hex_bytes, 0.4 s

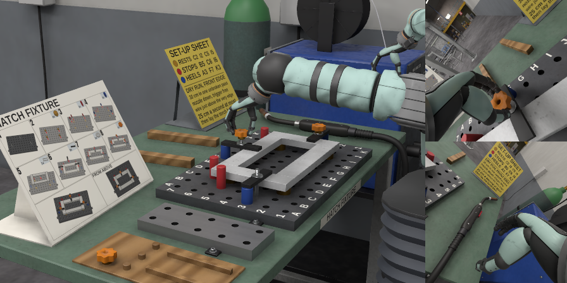R 544 437 1968, 0 100 0, -74 0 67, 64, tips 13 1 104, 18 78 105, 3 77 105. L 82 536 1701, 0 100 0, 91 0 -41, 32, tips 13 -17 104, 20 -61 105, 5 -62 105. Base. Camera 623, 0 32 95, 100 0 0

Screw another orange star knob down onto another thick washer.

80080080080080080034D8008008008008008008008008007FC7FB8567FD7F9984C95800800800800800800800800800800800800
